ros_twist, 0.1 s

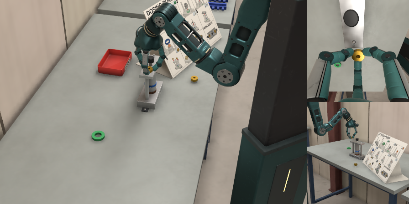R 362 214 188, 0 0 -100, -94 -35 0, 23, tips 0 -20 152, 18 10 152, -17 10 152. Base. Camera -834 789 1075, 70 -35 -62, -44 -90 1

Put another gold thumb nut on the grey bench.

twist: {linear: {x: -0.167, y: 0.028, z: -0.151}, angular: {x: 0.01, y: -0.01, z: -0.42}}
gripper: {position: 0.008}
thumb: {thumb_x: 0.000, thumb_y: 0.010, thumb_z: -0.010}
index: {index_x: -0.010, index_y: -0.010, index_z: -0.010}
middle: {middle_x: 0.011, middle_y: -0.001, middle_z: -0.011}
cmd_vel: {linear: {x: 0.000, y: 0.000}, angular: {z: 0.00}}
